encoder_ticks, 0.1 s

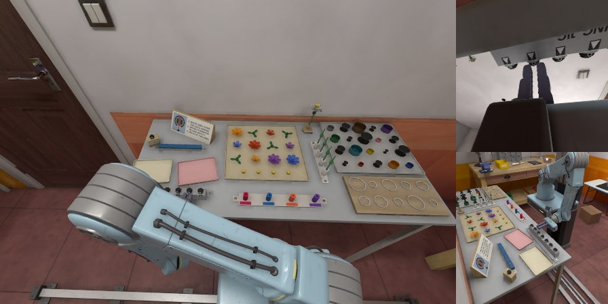R joints -76 58 -1 131 -133 97 -20, 339 330 52, 98 -5 -17, 5 100 0, 8. Torso joints 495. Base. Camera 16 187 697, 63 1 -77, 2 -100 0
1180,2704,2034,3541,538,3153,1818,8,495,0,0,2048

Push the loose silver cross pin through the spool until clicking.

1172,2700,2027,3560,510,3155,1832,9,495,0,0,2048
